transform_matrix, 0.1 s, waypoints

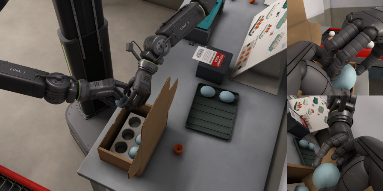R 423 -136 186, 34 42 -84, 18 85 49, 51, tips 13 8 105, 20 72 105, 5 71 106, -8 34 55, -18 33 50. L 433 -122 174, -16 -64 -75, -88 44 -18, 38, tips 13 -14 104, 18 -65 106, 3 -64 105, -10 -58 102, -23 -59 92. Base. Camera 922 -400 989, -47 34 -82, 58 81 0
right matrix: -0.924 0.183 0.337 0.423 0.320 0.851 0.416 -0.136 -0.211 0.492 -0.844 0.186; gripper: 0.051; thumb: 0.013 0.008 0.105; index: 0.020 0.072 0.105; middle: 0.005 0.071 0.106; ring: -0.008 0.034 0.055; little: -0.018 0.033 0.050
left matrix: -0.443 -0.882 -0.164 0.433 -0.636 0.438 -0.636 -0.122 0.632 -0.177 -0.754 0.174; gripper: 0.038; thumb: 0.013 -0.014 0.104; index: 0.018 -0.065 0.106; middle: 0.003 -0.064 0.105; ring: -0.010 -0.058 0.102; little: -0.023 -0.059 0.092
base: 0.000 0.000 0.000

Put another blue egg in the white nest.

right matrix: -0.923 0.185 0.336 0.428 0.321 0.853 0.412 -0.130 -0.211 0.488 -0.847 0.174; gripper: 0.043; thumb: 0.013 0.012 0.105; index: 0.020 0.067 0.105; middle: 0.005 0.066 0.106; ring: -0.008 0.034 0.056
left matrix: -0.443 -0.881 -0.164 0.433 -0.636 0.438 -0.636 -0.122 0.632 -0.177 -0.754 0.174; gripper: 0.023; thumb: 0.014 -0.022 0.103; index: 0.018 -0.057 0.104; middle: 0.003 -0.063 0.105; little: -0.023 -0.060 0.092
